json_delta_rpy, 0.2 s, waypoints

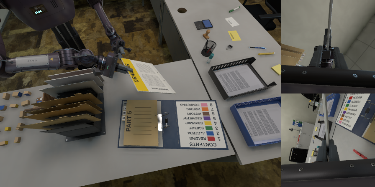R 595 202 1078, 58 72 -38, 17 -56 -81, 4. L 433 232 1023, 92 -20 32, -17 55 82, 26. Base. Camera 982 62 1616, -41 20 -89, 52 85 -5

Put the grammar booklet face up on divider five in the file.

{"right": {"position": {"x": -0.1, "y": 0.1, "z": 0.5}, "rotation": {"roll": 0.3, "pitch": -0.2, "yaw": 0.0}, "grip": 0.00}, "left": {"position": {"x": 17.4, "y": -3.3, "z": 7.2}}, "base": {"forward": 0.0, "left": 0.1, "turn_left": 0.0}}
